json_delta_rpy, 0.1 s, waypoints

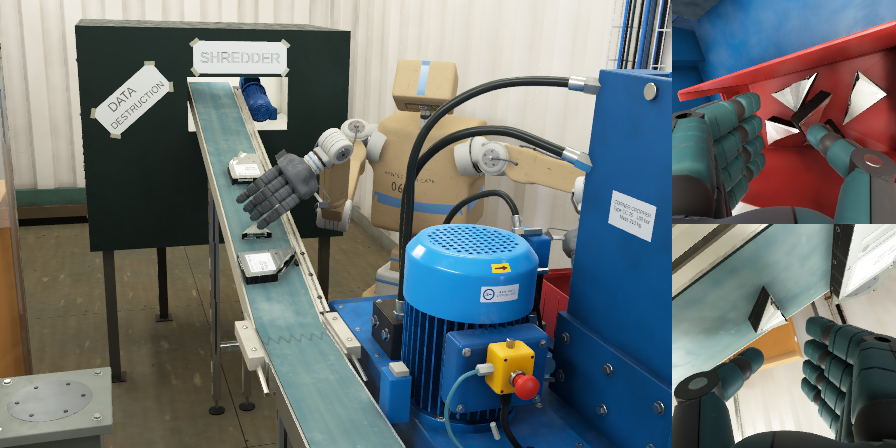R 719 -208 211, 52 -59 -62, 84 49 25, 48, tips 0 -39 181, 43 35 184, 14 35 184, -14 35 184, -43 35 184. L 587 627 88, 41 14 -90, -79 -44 -43, 54, tips 0 43 180, 43 -37 184, 14 -37 184, -14 -37 184, -43 -37 184. Camera 2260 835 742, -85 -44 -29, -47 88 3

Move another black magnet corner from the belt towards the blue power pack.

{"right": {"position": {"x": 0.3, "y": -0.4, "z": 0.0}, "rotation": {"roll": 0.2, "pitch": -0.1, "yaw": -0.3}, "thumb": {"thumb_x": 0.0, "thumb_y": 0.4, "thumb_z": 0.0}, "index": {"index_x": 0.0, "index_y": 0.4, "index_z": 0.0}, "middle": {"middle_x": 0.0, "middle_y": -0.1, "middle_z": 0.0}, "ring": {"ring_x": 0.0, "ring_y": 0.4, "ring_z": 0.0}, "little": {"little_x": 0.0, "little_y": -0.1, "little_z": 0.0}}, "left": {"position": {"x": -0.5, "y": -1.1, "z": 49.3}, "rotation": {"roll": -1.1, "pitch": -3.1, "yaw": 4.8}, "grip": 0.34, "thumb": {"thumb_x": 0.0, "thumb_y": -2.0, "thumb_z": -0.1}, "index": {"index_x": 0.0, "index_y": -0.1, "index_z": -0.1}, "middle": {"middle_x": 0.0, "middle_y": -0.1, "middle_z": -0.1}, "ring": {"ring_x": 0.0, "ring_y": -0.1, "ring_z": -0.1}, "little": {"little_x": 0.0, "little_y": -0.1, "little_z": -0.1}}}
